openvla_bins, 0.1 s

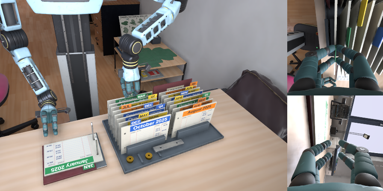R -373 139 839, 39 57 -72, 19 -82 -54, 16, tips 19 -16 131, 19 16 131, -19 16 131, -19 -17 131. L -60 -10 901, -6 81 59, 42 55 -72, 0, tips 19 9 130, 19 -7 129, -19 -7 129, -19 8 129. Base. Camera 1438, 6 -81 -59

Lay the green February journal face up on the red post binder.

128 128 128 128 128 128 37 128 128 128 128 128 128 128 128 128 128 128 128 128 128 128 128 128 128 0 128 128 128 128 126 128 128 128 128 128 129 128 128 128 128
